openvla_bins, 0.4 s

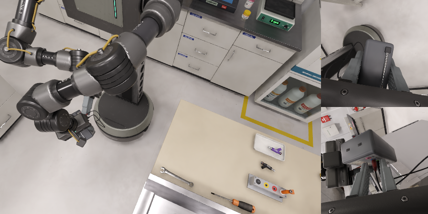R -313 20 770, -14 98 -16, 2 17 99, 19. L -309 100 760, 10 28 95, -85 52 -7, 40. Camera 907, 13 -47 -87

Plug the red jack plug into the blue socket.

137 109 131 141 112 121 45 133 129 128 126 129 133 70
